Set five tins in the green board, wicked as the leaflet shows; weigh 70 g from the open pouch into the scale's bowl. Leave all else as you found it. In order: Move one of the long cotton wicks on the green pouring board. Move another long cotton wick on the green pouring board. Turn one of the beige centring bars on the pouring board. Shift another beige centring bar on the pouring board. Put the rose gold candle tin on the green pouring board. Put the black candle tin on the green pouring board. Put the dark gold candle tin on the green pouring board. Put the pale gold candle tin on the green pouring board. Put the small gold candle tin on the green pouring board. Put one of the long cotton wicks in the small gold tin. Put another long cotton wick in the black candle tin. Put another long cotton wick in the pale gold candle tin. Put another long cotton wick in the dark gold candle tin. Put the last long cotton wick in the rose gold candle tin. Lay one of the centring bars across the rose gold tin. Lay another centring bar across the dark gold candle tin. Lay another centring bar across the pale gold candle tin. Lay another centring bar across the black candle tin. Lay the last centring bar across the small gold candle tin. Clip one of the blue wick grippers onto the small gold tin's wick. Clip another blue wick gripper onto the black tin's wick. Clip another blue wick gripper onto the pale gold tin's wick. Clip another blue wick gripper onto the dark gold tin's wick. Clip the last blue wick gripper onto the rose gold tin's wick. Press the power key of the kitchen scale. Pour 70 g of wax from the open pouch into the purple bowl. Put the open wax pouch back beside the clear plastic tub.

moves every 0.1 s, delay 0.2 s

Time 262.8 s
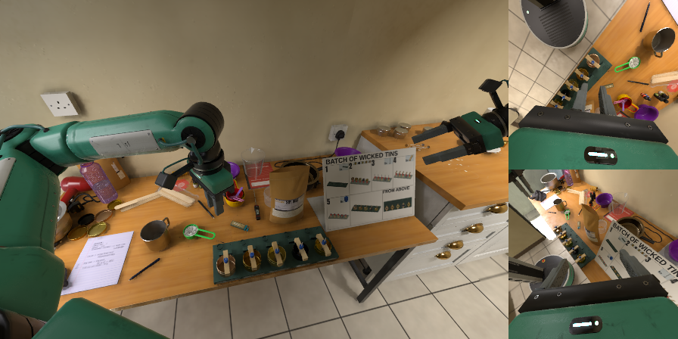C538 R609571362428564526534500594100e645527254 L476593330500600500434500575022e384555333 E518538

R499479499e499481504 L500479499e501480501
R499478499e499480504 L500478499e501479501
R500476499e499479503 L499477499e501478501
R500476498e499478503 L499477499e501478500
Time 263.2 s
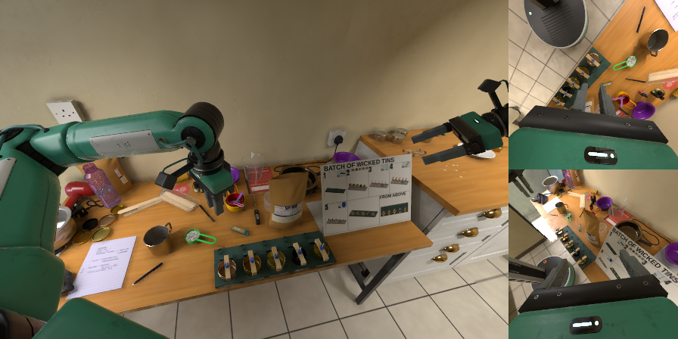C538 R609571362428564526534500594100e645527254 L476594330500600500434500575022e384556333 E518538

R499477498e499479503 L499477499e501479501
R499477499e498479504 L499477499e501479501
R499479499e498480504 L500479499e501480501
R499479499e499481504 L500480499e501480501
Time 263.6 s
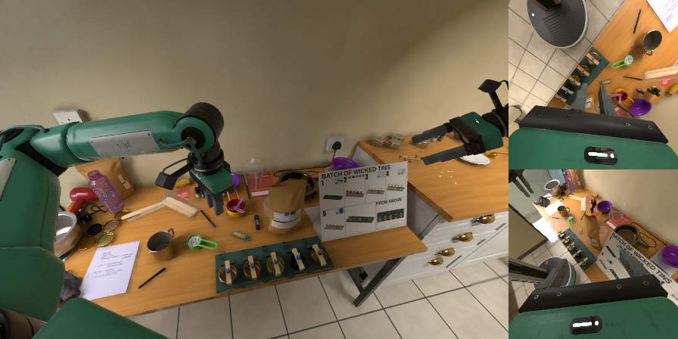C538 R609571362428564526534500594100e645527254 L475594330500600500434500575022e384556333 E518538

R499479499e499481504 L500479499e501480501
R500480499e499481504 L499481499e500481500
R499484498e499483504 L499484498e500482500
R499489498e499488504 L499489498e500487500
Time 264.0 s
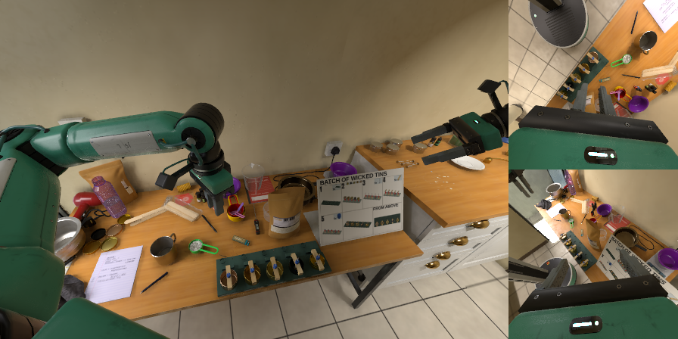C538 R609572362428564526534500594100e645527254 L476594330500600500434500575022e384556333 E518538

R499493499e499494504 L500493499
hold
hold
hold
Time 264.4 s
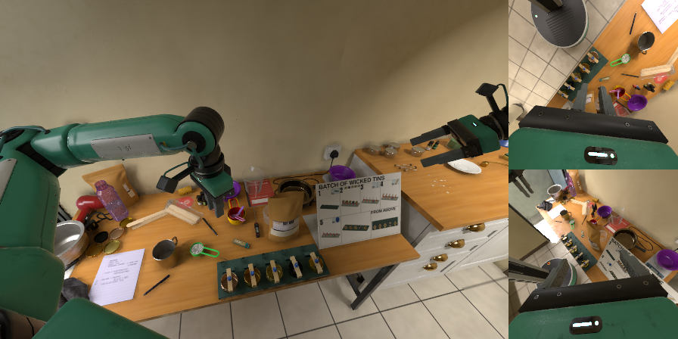C538 R609573362428564526534500594100e645528254 L476596329500600500434500575022e384557333 E518538

hold
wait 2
L499500498
L499501498498499499500
L499504496496499499500
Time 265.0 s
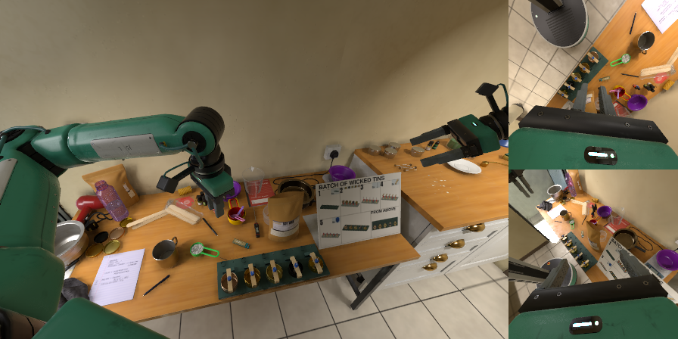C538 R609573362428564526534500594100e645528254 L476596329500600500434500575022e384556333 E518538

L498506495495499499500
L498508493493498498500e497513498
L499510491491497498500e497516498
L499512490489497497500e494518496
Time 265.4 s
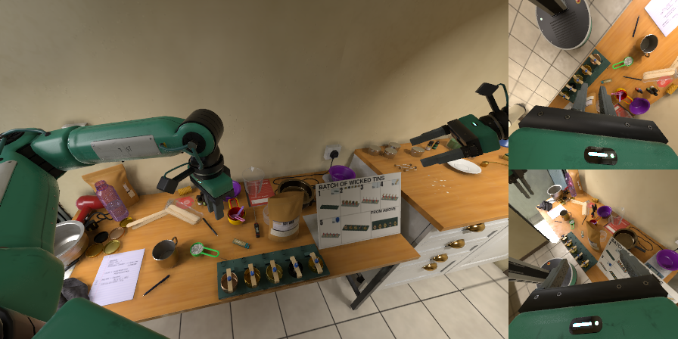C538 R609573362428564526534500594100e645528254 L475598328501600494433505574022e382559332 E518538

L498513490488497497500e494517495
L497514488486496496500e491517492
L498515486485495496500e489519491
L497515486484494496500e491520490
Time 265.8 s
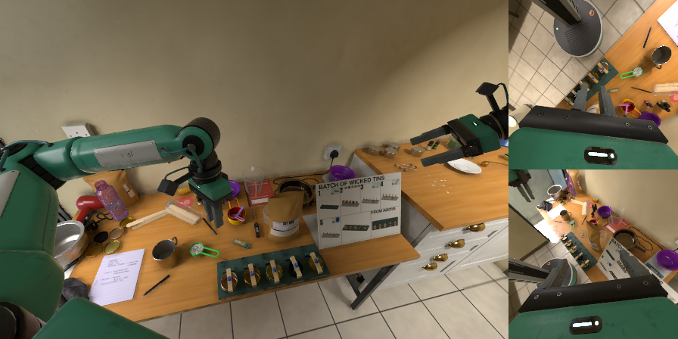C538 R609572362428564526534500594100e645527254 L475603324506597477430520568022e379566329 E518538

L497516485483494495500e489520488
L497516485482493495500e487520486
L496515485482491495500e487519484
L496515486481490495500e486520482
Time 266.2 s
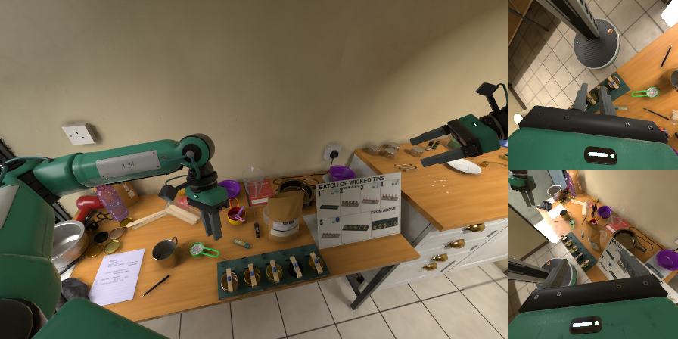C538 R609573362428564526534500594100e645528254 L474610318516588456427540555022e374574324 E518538

L495514486481489495500e486517481
L495514487480488495500e486515480
R500499498 L494514489480487496500e485513479
L493514490480485496500e485511477
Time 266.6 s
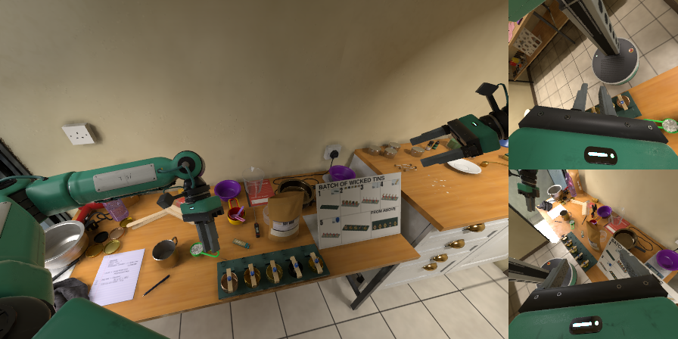C538 R609573362428564526534500594100e645528254 L472617313530571436424558529022e368581315 E518538

L492514492481484497500e485509476
L491514494481484498500e486507477
L490515496482483499500e487504478
L489516498482482499500e486502477
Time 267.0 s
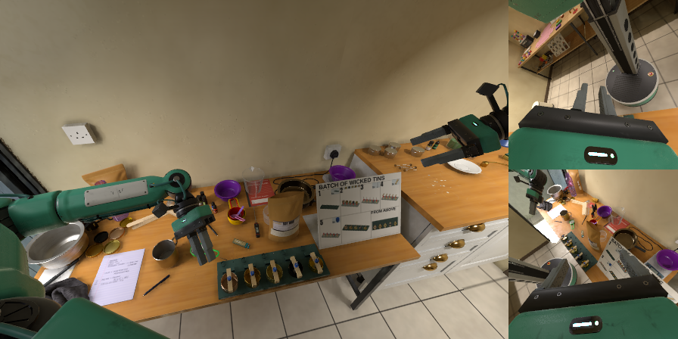C538 R609573362428564526534500594100e645528254 L470623310548549427424565494022e361585305 E518538

L487516500483482500500e487499478
L484518501484482502500e488495480
L483519502485482503500e488492481
L482520503486482504500e489492482
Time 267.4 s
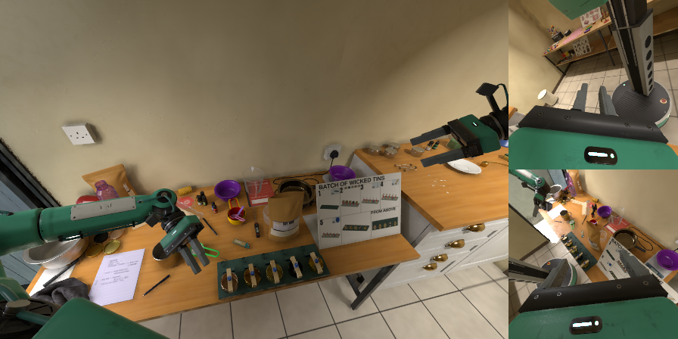C538 R609573362428564526534500594100e645528254 L465630310567530432431559459022e355584295 E518538

L480520504487482504500e490489484
L478522504488482505500e491487486
L477522503488483506500e493487489
L476522503489484507500e494486491
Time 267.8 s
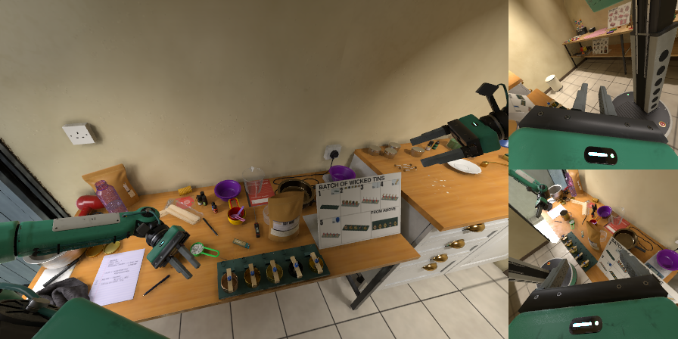C538 R609573362428564526534500594100e646528254 L456639311582521447443544431022e350578288 E518538

L476521503491485508500e495488491
L475521503492486508500
L475521501492487508500
L475520502493488508500
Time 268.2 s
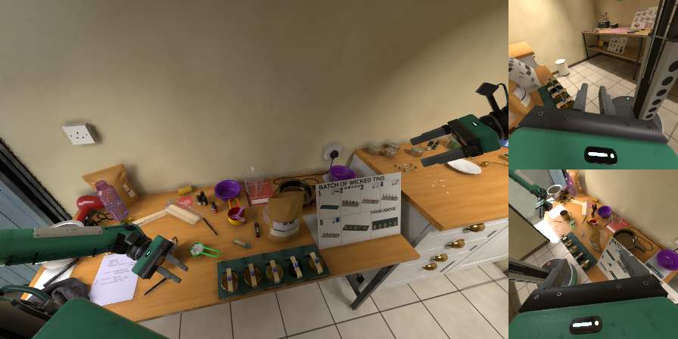C538 R609573362428564526534500594100e646528254 L446649313590524463458527413022e348572284 E518538

L476519501493489508500
L476518500494490508500
L478516499495491508500
L480513499496493507500
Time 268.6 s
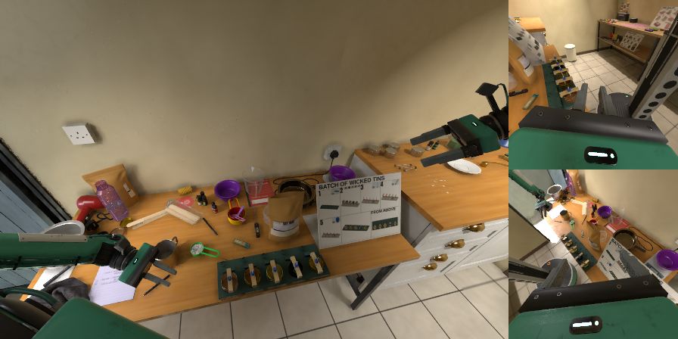C538 R609573362428564526534500594100e646528254 L435658314592531476471513405022e347566284 E518538

L482512499496494507500
L484511498497494506500
L486509498497495505500
L489507499498496504500
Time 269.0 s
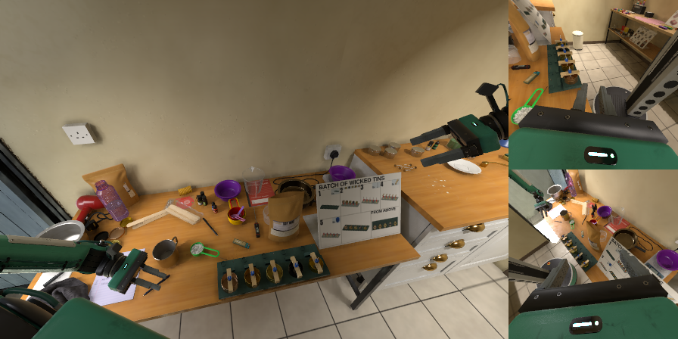C538 R609573362428564526534500594100e646528254 L427664314591539484481504402022e347563284 E518538

Re499501504 L492505499499498503500e501496504
L494503498499498502500e501497505
L496502498e501498502
hold
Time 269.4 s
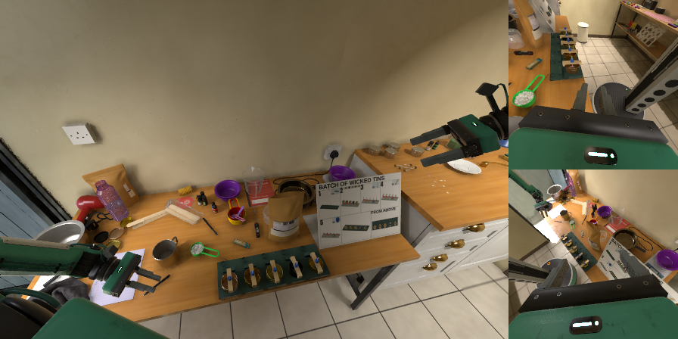C538 R609573362428564526534500594100e646528254 L423667314589543487486501401022e348561285 E518538

hold
hold
hold
hold
L501499498
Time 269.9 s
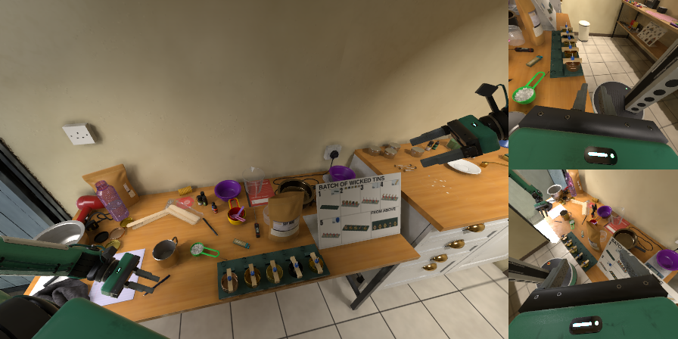C538 R609573362428564526534500594100e646528254 L422667314589543488487500401022e348561285 E518538

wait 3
B502499500
B507495502
B513491504
L502499500500500501500 B520486507
R504502501500500500500 B527482509
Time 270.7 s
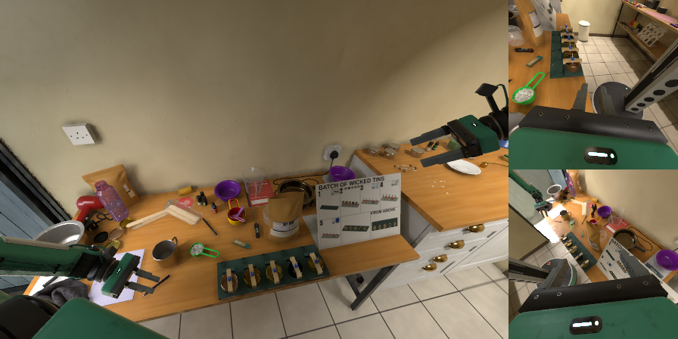C538 R610573362428564526534500594100e647528256 L423667314589543488487500401022e349561286 E518538

R502500500 L502499500 B534478511
B539474512
B544471514
B549468516
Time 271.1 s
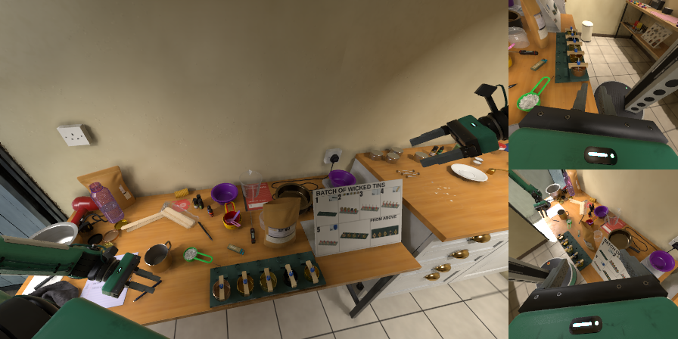C538 R610573362428564526534500594100e648528258 L423667315589544488487500401022e350561287 E518538

B553466517
B557463518
B558462518
B560460519
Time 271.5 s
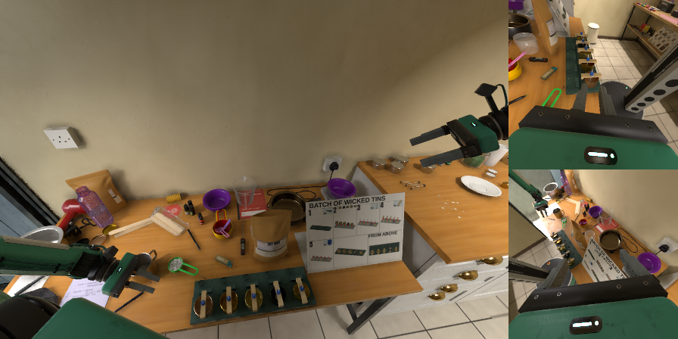C538 R609573362428564526534500594100e648528258 L423667315589544488487500401022e350561287 E518538

B561460519
B561460519
B560461519
B558463519
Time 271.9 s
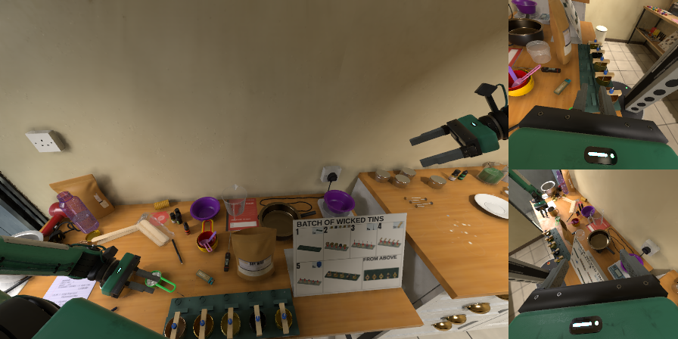C538 R609573362428564526534500594100e648528258 L422667314589544488487500401022e350561287 E518538

B556464518
B552465517
B548468515
B544471514
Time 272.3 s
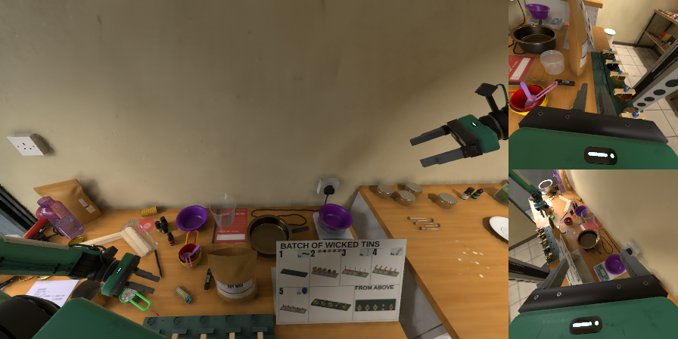C538 R609573362428564526534500594100e647528257 L422667314589544488487500401022e349561286 E518538

B538475512
B533478511
B527483509
B520487506
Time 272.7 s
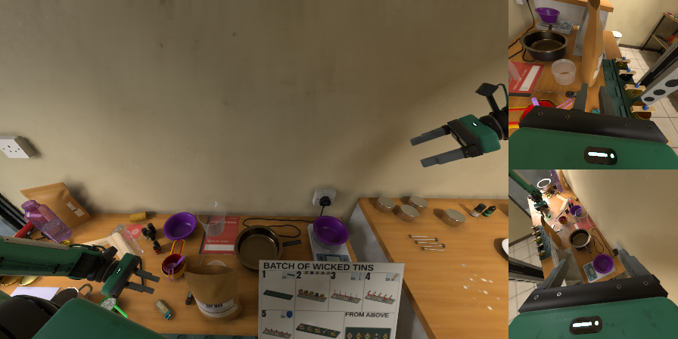C538 R609573362428564526534500594100e646528255 L422667314589544488487500401022e348561285 E518538

B513491504
hold
hold
hold
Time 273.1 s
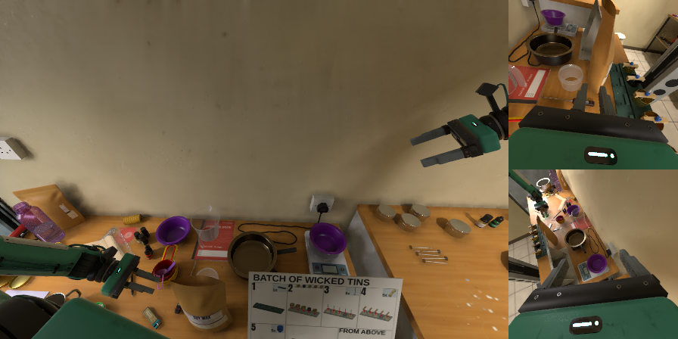C538 R609573361428564526534500594100e645528253 L422667313589544488487500401022e347561285 E518538

hold
hold
hold
hold
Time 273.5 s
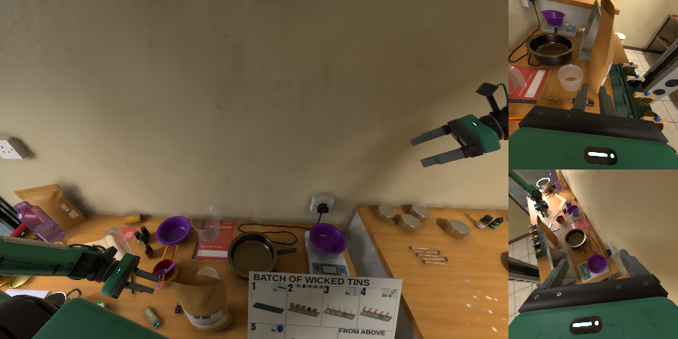C538 R609573362428564526534500594100e646528255 L423667314589544488487500401022e348561286 E518538

hold
hold
hold
hold
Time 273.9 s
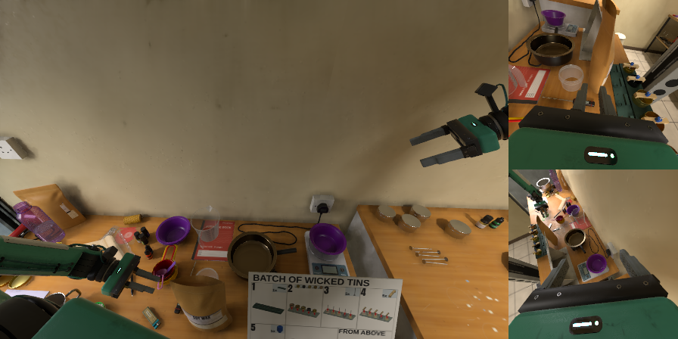C538 R609573362428564526534500594100e646528254 L422667314589544488487500401022e348561285 E518538

hold
R501499498
R503497497
R506495496500501499500
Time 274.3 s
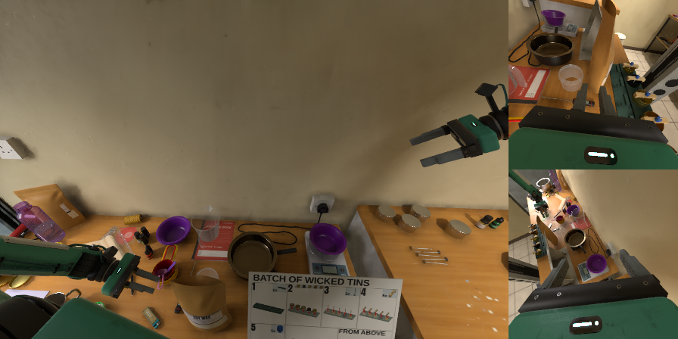C538 R609573362428564526534500594100e646528254 L422667314589544488487500401022e348561285 E518538

R509494495500502498500
R511493495501502498500
R513492494501502498500e499492495
R516490492501502497500
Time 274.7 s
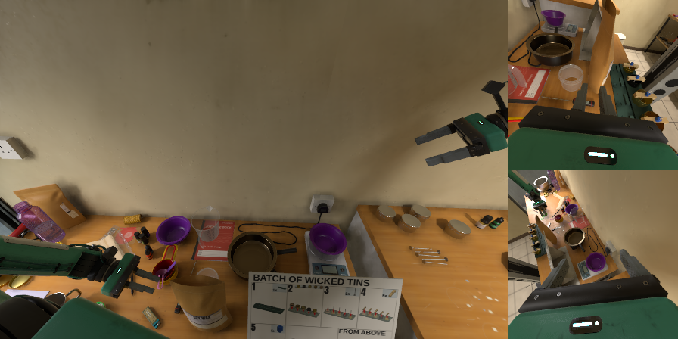C538 R613571361430565528536499593100e646527252 L422667314589544488487500401022e348561285 E518538

R518488491500503497500
R521488489500504497500e500491489
R524486488501505496500e500488487
R526484486501505496500e500488485
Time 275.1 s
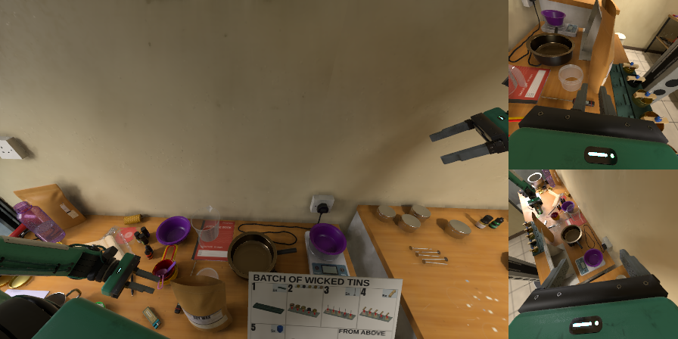C538 R620567358434568531540497591100e646522247 L422667314589544488487500401022e348561285 E518538

R527483484501505496500e500488484
R528483483501505496500e500489483
R530482481501506496500e500489481
R532481479501506496500e500489479
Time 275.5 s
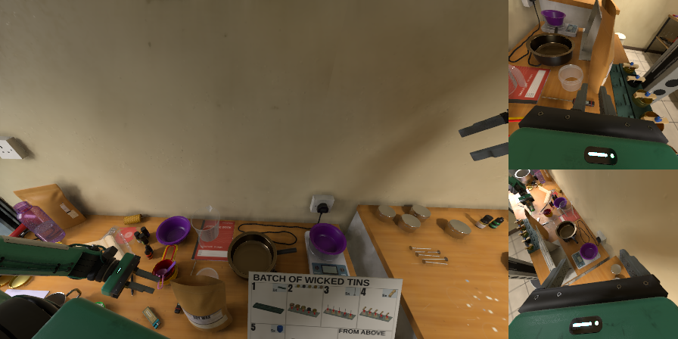C538 R632560352440571537547493588100e647517239 L422667314589544488487500401022e348561285 E518538

R533480476501507496500e500490477
R534480473501508496500e500490474
R535481471501508497500e500492474
R536481469501508497500e500493474
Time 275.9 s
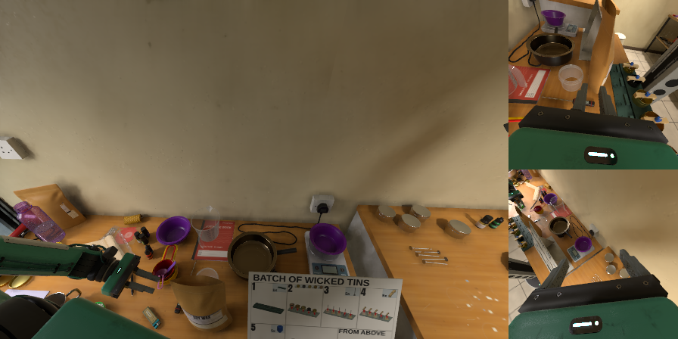C538 R645552343449574544555489582100e647513228 L422667314589544488487500401022e348561285 E518538

R536482467501508498500e499494472
R535483465501508498500e500497471
R534485463501509498500e500498470
R534488461501509499500e499500469
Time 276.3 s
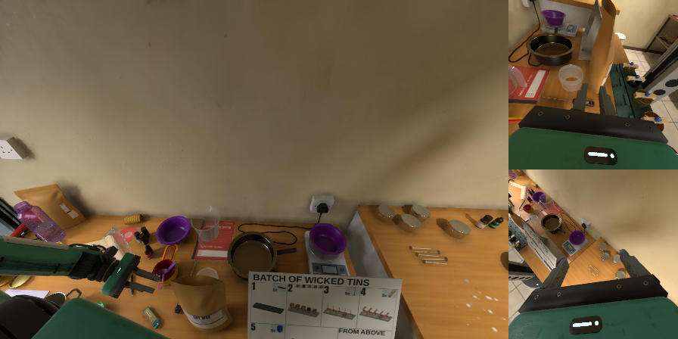C538 R661545329457574552565485575100e647511216 L422667314589544488487500401022e348561285 E518538

R532490460501509500500e499502470
R531492459501509501500e500505470
R530494459502508502500e500507470
R528498459502508502500e500509471
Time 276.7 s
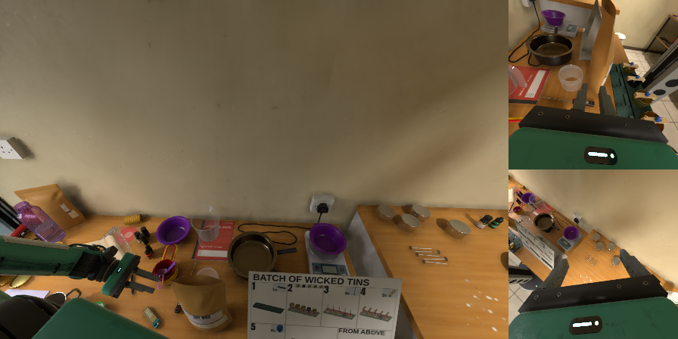C538 R675540313464573558574484565100e647512201 L422667314589544488487500401022e347561286 E518538

R526502460501508503500e500512472
R523505461501507503500e500514473
R521508463501506504500e501516476
R518510465502506504500e501518476
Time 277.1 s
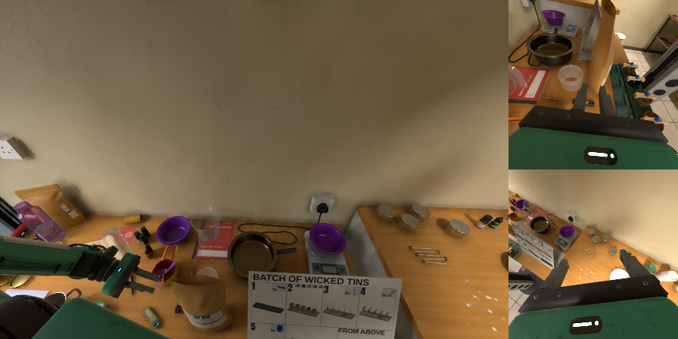C538 R686541297468570564582486556100e647518189 L422667315589544488487500401022e347561286 E518538

R516513468502506505500e501519478
R513515472501505506500e501521481
R511518475501504506500e503523485
R508520479501503506500e503525486
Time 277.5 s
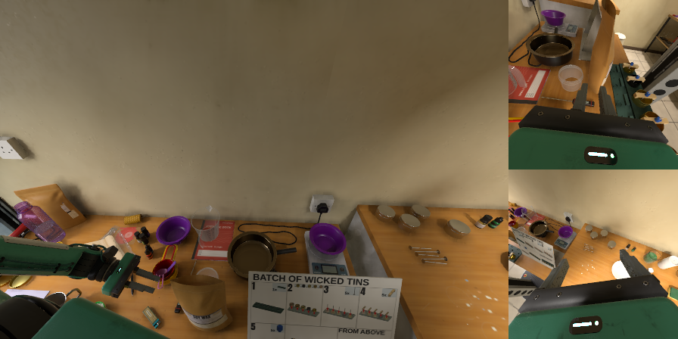C538 R694547284469565569587491548100e648526179 L422667315589544488487500401022e347561286 E518538

R506521483501502506500e503524489
R503521487501501506500e504525492
R500521492501500506500e505525496
R498521496501500506500e505525498
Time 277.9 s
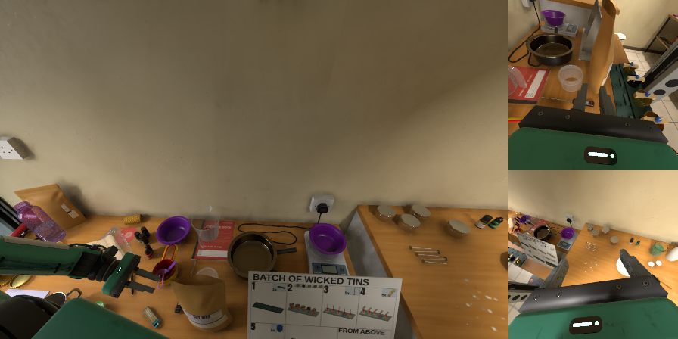C538 R697554277466562571589497545100e649534175 L422667315589544488487500401022e347561286 E518538

R497521500501499505500e505525500
R495519503501498505500e506526503
R493517506500498505500e506521506
R491516508500497505500e506520508
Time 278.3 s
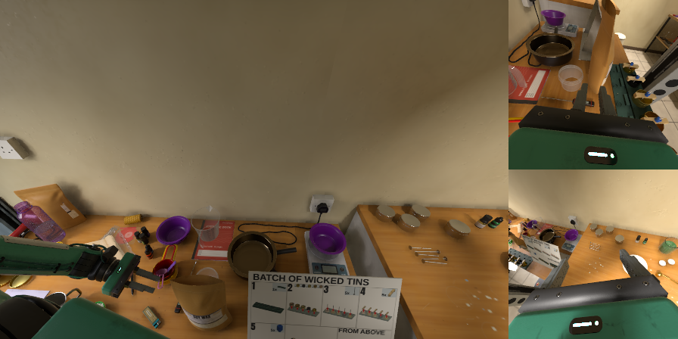C538 R696565276460557572589504546100e651547173 L422667315589544488487500401022e347561286 E518538

R490514511500496504500e506518510
R489511513500496503500e506518510
R488510515500496503500e506514512
R487507516500496502500e506511512
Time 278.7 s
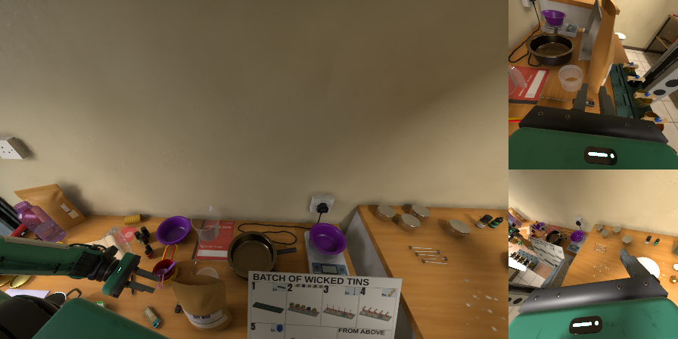C538 R693570281454554570586509550100e653553176 L422667315589544488487500401022e347561286 E518538

R487505516500496502500e506509514
R487503516500495501500e506508515
R487501516499495500500
R487500516499495500500
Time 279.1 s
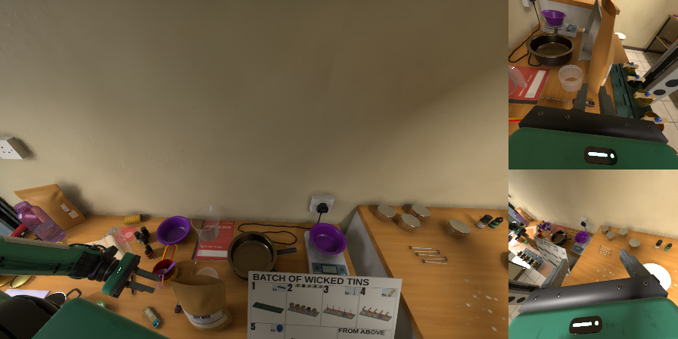C538 R687574288447553566582512556100e656558182 L422667315589544488487500401022e347561286 E518538

R487498516499496500500
R487496515499496499500
R488494514499496499500e504500515
R489494513499496499500
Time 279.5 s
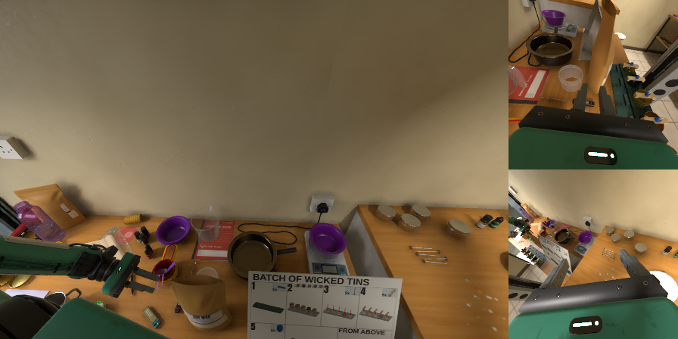C538 R682573296443554562578513561100e658560189 L422667314589544488487500401022e347561286 E518538

R489494512499496498500
R489493511499497498500
R491492510499497498500
R491492508499497498500
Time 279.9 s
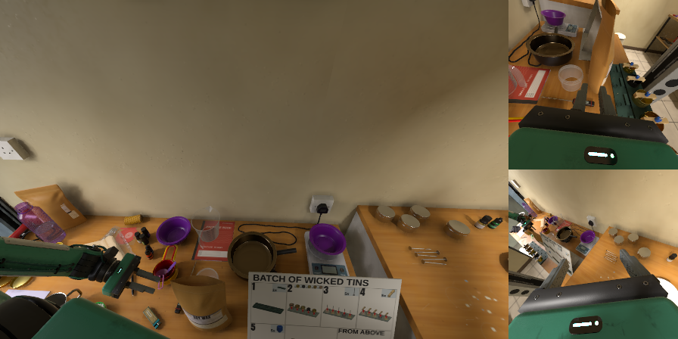C538 R678572301441557558575512565100e659562194 L422668315589544488487500401022e347562285 E518538

R492492507499498497500
R493492506499498497500
R494492505499498498500
R494492505499498498500
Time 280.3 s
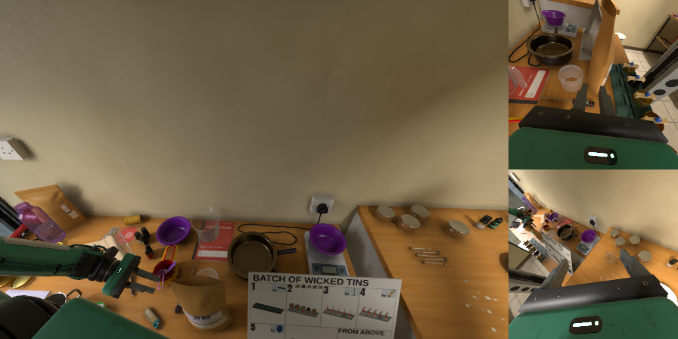C538 R674569305441560554573511567100e660562199 L422668314589544488487500401022e347562285 E518538

R494493505499498498500
R495494503499499498500
R496494502499499498500
R497495501
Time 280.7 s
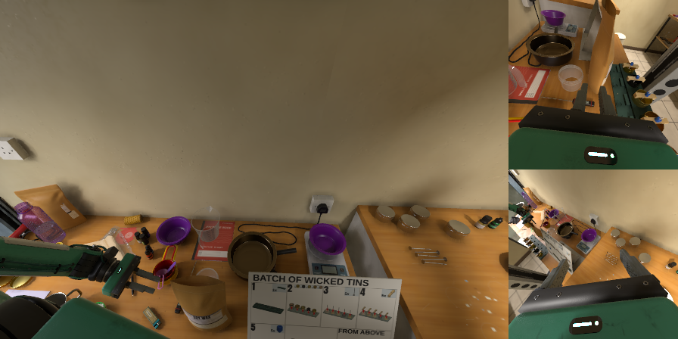C538 R673567307441562552572510569100e660562202 L422668314589544488487500401022e347562285 E518538

R497496501500499499500
R498497501
R498497500500500499500
Re497463491
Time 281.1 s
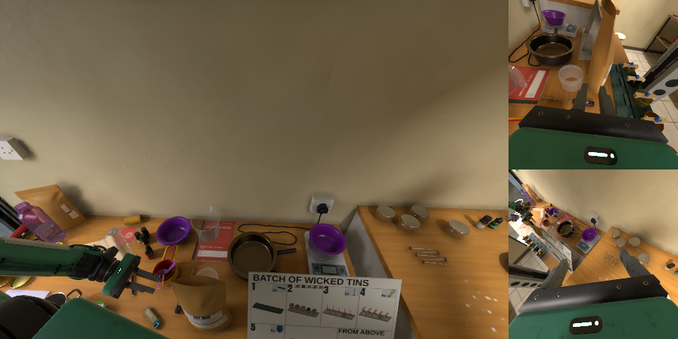C538 R671565308442563551571509570100e660562204 L422668314589544488487500401022e347562285 E518538

hold
hold
R503500495
hold
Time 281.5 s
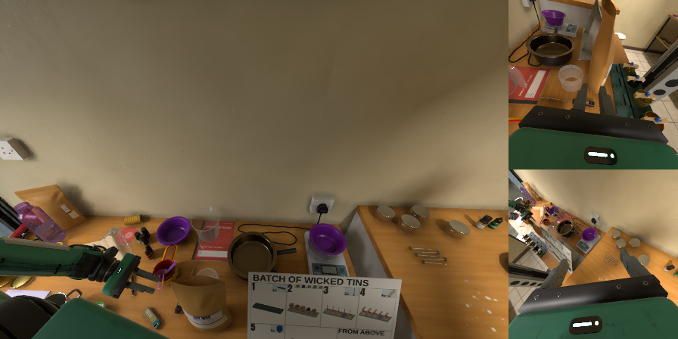C538 R670564309442564550570509570100e660556203 L422668314589544488487500401022e347562285 E518538

R500501498500500500460 L500499499500500500540
R492506504500498500460 L500499499500500500540
R484511510500496499460 L500500500500500500540
R474518518500494499460 L499500499500500500537
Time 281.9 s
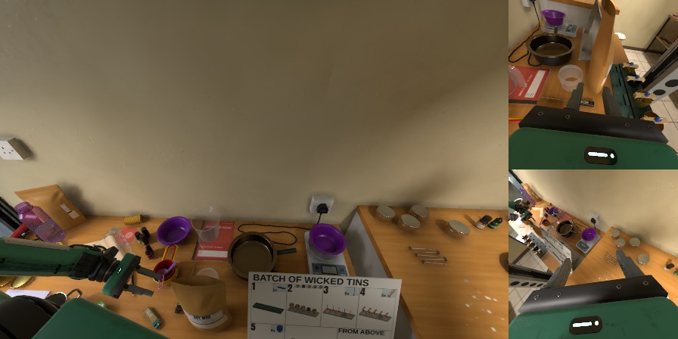C538 R670566309442564550570509571065e660553202 L422668315589544488487500401059e347562285 E518538

R467523524501493499460
R462525526501492498474 L499499499
R460525525501491498500
R459525524501491498500e500495522
